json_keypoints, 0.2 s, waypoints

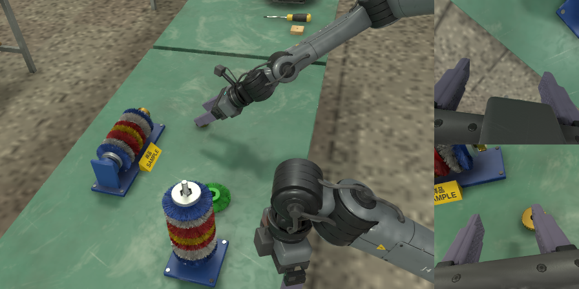R 544 -629 81, 68 -41 -60, -52 -85 0, 64. L 536 -21 189, 12 0 -99, 0 -100 0, 94. Base. Camera 686 345 850, -13 -73 -67, -97 23 -6
{"right": {"points": [461.9, -579.3, 153.8, 565.4, -593.1, 81.5, 522.1, -664.5, 81.3]}, "left": {"points": [521.9, -21.3, 307.7, 536.4, -78.2, 188.5, 536.3, 35.8, 188.6]}, "base": [0.0, 0.0, 0.000]}

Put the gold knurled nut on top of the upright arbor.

{"right": {"points": [461.2, -614.5, 133.6, 562.6, -639.5, 61.5, 512.3, -705.5, 61.3]}, "left": {"points": [521.4, -21.2, 307.8, 535.9, -78.2, 188.7, 535.9, 35.8, 188.8]}, "base": [0.0, -0.4, 0.000]}
